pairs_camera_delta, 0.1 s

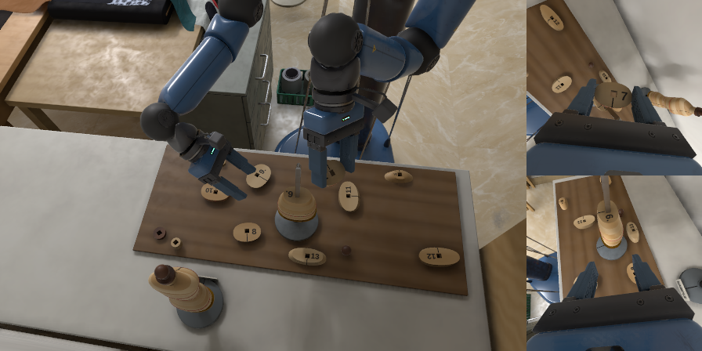R -43 14 827, 72 54 45, -27 80 -54, 61. L 125 -7 656, 9 86 51, -79 37 -48, 62. Base. Camera 891, -6 -48 -88

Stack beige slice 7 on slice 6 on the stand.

R: position x=+0 y=+0 z=+0 | L: position x=-28 y=-14 z=-8 rotation rx=-6.0 ry=+17.8 rz=+9.6 grip=-9 | base forward=+0 left=+0 turn_left=+0.0
